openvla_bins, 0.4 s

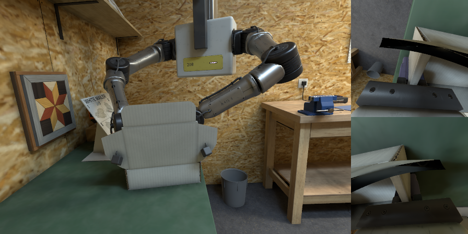R -150 190 651, 6 97 22, -99 8 -8, 9. L 69 173 671, 6 97 22, -99 8 -8, 9. Base. Camera 343, -6 -97 -22

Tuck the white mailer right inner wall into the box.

127 120 163 133 210 147 0 118 137 93 132 210 146 0 128 128 128
